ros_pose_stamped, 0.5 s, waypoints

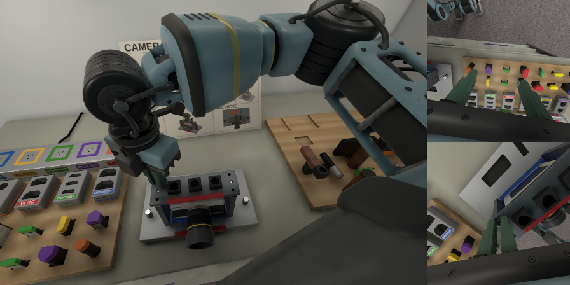R 432 -22 145, 0 0 -100, -77 -64 1, 8. L 367 272 270, 0 0 -100, 42 91 0, 70. Base. Head -27 47. Camera 200 -36 468, 61 -31 -73, -45 -89 0
right_pose: {position: {x: 0.4320, y: -0.0224, z: 0.1450}, orientation: {x: 0.905, y: -0.426, z: -0.001, w: 0.003}}
right_gripper: {position: 0.0085}
left_pose: {position: {x: 0.3674, y: 0.2715, z: 0.2700}, orientation: {x: -0.217, y: -0.976, z: -0.001, w: 0.001}}
left_gripper: {position: 0.0697}
base: {forward: 0.0000, left: 0.0000, turn_left: 0.000}
head: {pan: -0.465, tilt: 0.812}

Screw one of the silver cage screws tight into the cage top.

right_pose: {position: {x: 0.4320, y: -0.0223, z: 0.1450}, orientation: {x: 0.997, y: -0.082, z: 0.000, w: 0.003}}
right_gripper: {position: 0.0185}
left_pose: {position: {x: 0.3675, y: 0.2715, z: 0.2698}, orientation: {x: -0.217, y: -0.976, z: -0.001, w: 0.001}}
